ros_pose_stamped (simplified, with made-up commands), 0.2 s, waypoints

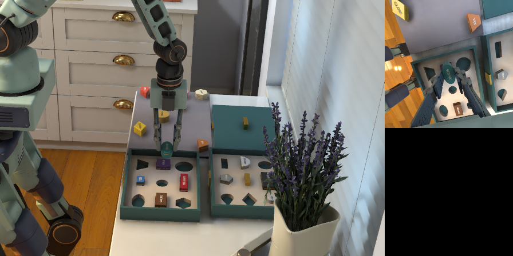R 428 17 96, 0 1 -100, 100 2 1, 31. Base. Camera 466 -1461 1015, 2 86 -51, 100 1 5
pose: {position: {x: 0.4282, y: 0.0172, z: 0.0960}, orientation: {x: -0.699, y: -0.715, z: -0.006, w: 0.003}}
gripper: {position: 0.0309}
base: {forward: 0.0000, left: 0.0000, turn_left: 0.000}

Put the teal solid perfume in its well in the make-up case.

pose: {position: {x: 0.4085, y: -0.0355, z: 0.0959}, orientation: {x: -0.699, y: -0.715, z: -0.003, w: -0.002}}
gripper: {position: 0.0265}
